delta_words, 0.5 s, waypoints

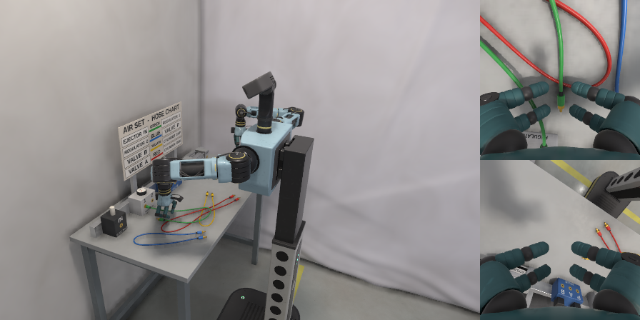R 29 731 1769, 0 100 0, 13 0 -99, 26, tips 19 -21 109, 19 22 109, -19 21 109, -19 -21 109. L -319 942 1341, 3 100 -1, -23 0 -97, 26, tips 19 21 110, 19 -21 109, -19 -21 109, -19 21 109. Base. Camera 971, 2 42 91, 100 -4 0

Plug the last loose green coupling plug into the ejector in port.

R right 0 open 1t500499500i500500500m500500500r500500500 L left 9 down 27 away 3 ccw 1 tipright 4 close 1t500500500i500500500m500500500r500500500 B500500500
